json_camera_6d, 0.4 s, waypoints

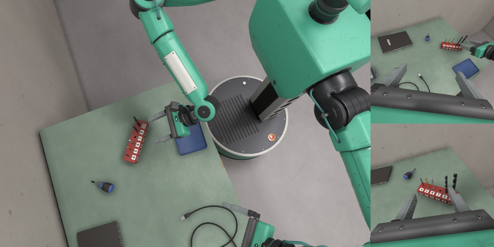R -106 23 842, -84 34 42, -25 -93 25, 70. L 90 268 610, -72 -11 68, 34 -91 22, 110. Camera 1820, 1 -25 -97
{"right": {"position": [-0.106, 0.023, 0.842], "rotation": [-0.481, -0.105, -0.870, -0.251, -0.935, 0.252], "gripper": 0.070}, "left": {"position": [0.090, 0.268, 0.610], "rotation": [-0.597, -0.394, -0.699, 0.344, -0.912, 0.221], "gripper": 0.110}}

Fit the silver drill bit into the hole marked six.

{"done": true}
